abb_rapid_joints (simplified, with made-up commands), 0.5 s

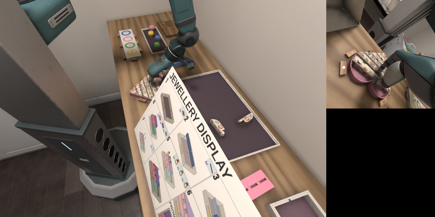R joints 76 70 92 57 166, 142 -347 904, 13 9 -99, -43 90 2, 13, tips 15 26 125, 15 64 125, 7 45 63. Torso joints 874. Base. Camera -360 -462 1396, 59 11 -80, 15 -99 -2
MoveAbsJ [75.6,70.3,92.0,56.7,166.1], v10, fine, tool0;
g_MoveTo 13.0;
Set_thumb [15.0,26.2,124.9];
Set_index [15.1,63.6,125.3];
Set_middle [6.8,44.8,62.5];
Set_torso [873.9];
Set_base [0.0,0.0,0.0];

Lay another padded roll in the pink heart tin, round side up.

MoveAbsJ [75.5,65.0,96.1,57.9,166.1], v80, fine, tool0;
g_MoveTo 15.0;
Set_thumb [14.9,26.3,124.9];
Set_index [15.4,67.2,125.2];
Set_middle [6.3,44.2,69.2];
